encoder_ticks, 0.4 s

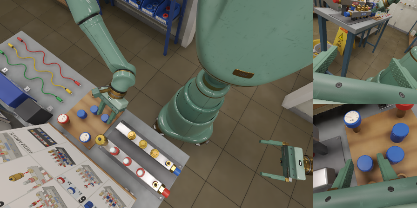R joints 29 68 -90 104 3 -64 -40, 337 -434 38, 60 -30 -74, -45 -89 -1, 49. L joints 7 30 -19 57 147 -99 92, 326 215 54, 7 -97 -21, -99 -8 6, 110. Torso joints 490. Base. Camera 485 -210 673, -38 -5 -92, -26 96 6
2381,2816,1019,3228,2084,1316,1596,49,2126,2392,1829,2698,3722,925,3096,110,490,0,0,2048

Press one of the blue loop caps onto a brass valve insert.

2371,2791,1016,3190,2066,1330,1608,49,2127,2392,1828,2696,3722,925,3096,110,490,0,0,2048
